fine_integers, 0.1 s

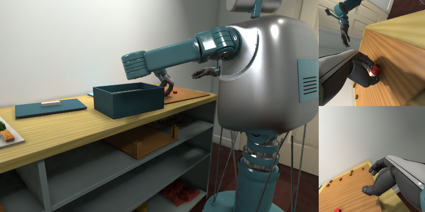R 557 -123 902, 42 80 -43, 88 -47 0, 47, tips 15 16 124, 24 78 125, 7 78 125. L 508 176 830, 46 1 -89, -2 100 0, 24, tips 15 -29 124, 24 -67 125, 7 -67 125. Base. Camera -402 856 1068, 78 -56 -27, -58 -81 2
55745,-12256,90219,-19533,-11710,-12258,4731,1508,1574,12445,2405,7788,12547,664,7821,12518,50800,17615,82955,-287,26609,130,2376,1539,-2859,12368,2393,-6721,12489,657,-6749,12471,0,0,0

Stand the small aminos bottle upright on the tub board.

55746,-12257,90206,-19517,-11688,-12269,4745,1518,1548,12445,2402,7802,12588,667,7797,12555,50795,17616,82994,-287,26616,133,891,1644,-3909,12118,2294,-6174,12390,599,-6199,12324,1,25,-1
